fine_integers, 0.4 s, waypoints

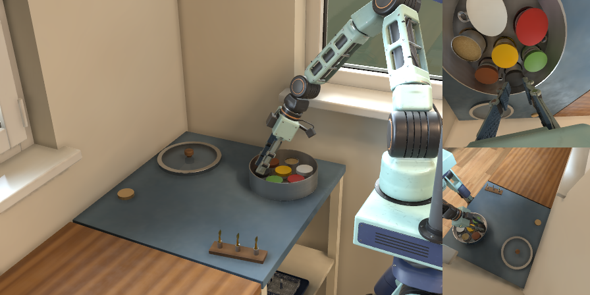R 508 -159 74, 39 23 -89, -51 86 0, 34. Base. Camera -254 1245 990, 48 -74 -47, -85 -52 -5
50848,-15917,7379,-7159,25803,1718,3437,0,0,0

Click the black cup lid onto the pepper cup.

50714,-15838,5775,-7061,25826,1686,3421,48,5,9
